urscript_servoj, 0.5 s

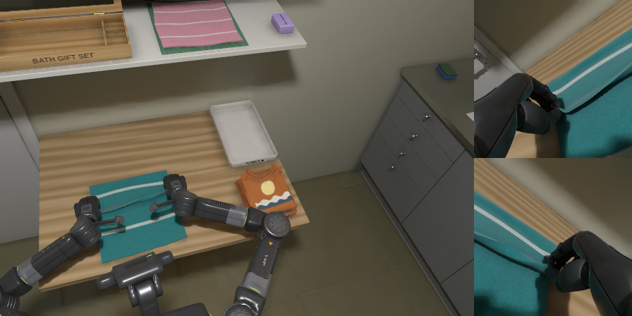R joints 109 42 -81 108 -139 71 -110, 669 -135 33, 34 7 -94, 94 3 35, 0, tips 16 47 121, 21 61 126, 4 57 125, -12 53 122, -27 55 109. L joints 99 40 -69 113 35 -83 69, 645 128 33, 34 -5 -94, -94 -3 -34, 0, tips 18 -47 121, 22 -60 126, 4 -54 124, -13 -51 122, -27 -53 109. Torso joints 86. Base. Camera -150 -28 1244, 58 -26 -77, -31 -95 9
servoj([1.8949, 0.7409, -1.4119, 1.8822, -2.4291, 1.2337, -1.9276]) # right
rq_move(255) # right
set_thumb([0.016, 0.047, 0.121]) # right
set_index([0.021, 0.061, 0.126]) # right
set_middle([0.004, 0.057, 0.125]) # right
set_ring([-0.012, 0.053, 0.122]) # right
set_little([-0.027, 0.055, 0.109]) # right
servoj([1.7284, 0.6918, -1.2039, 1.9702, 0.6119, -1.4508, 1.2099]) # left
rq_move(255) # left
set_thumb([0.018, -0.047, 0.121]) # left
set_index([0.022, -0.060, 0.126]) # left
set_middle([0.004, -0.054, 0.124]) # left
set_ring([-0.013, -0.051, 0.122]) # left
set_little([-0.027, -0.053, 0.109]) # left
set_torso([0.086])
set_base([0.000, 0.000, 0.0000])

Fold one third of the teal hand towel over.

servoj([1.8995, 0.7373, -1.4110, 1.8594, -2.3970, 1.2280, -1.9534]) # right
set_thumb([0.016, 0.051, 0.120]) # right
set_index([0.021, 0.051, 0.123]) # right
set_middle([0.004, 0.054, 0.124]) # right
set_little([-0.027, 0.056, 0.109]) # right
servoj([1.7513, 0.6921, -1.2196, 1.9744, 0.6571, -1.4712, 1.2146]) # left
set_thumb([0.015, -0.039, 0.123]) # left
set_index([0.021, -0.056, 0.125]) # left
set_middle([0.004, -0.057, 0.125]) # left
set_ring([-0.013, -0.058, 0.122]) # left
set_little([-0.027, -0.059, 0.109]) # left
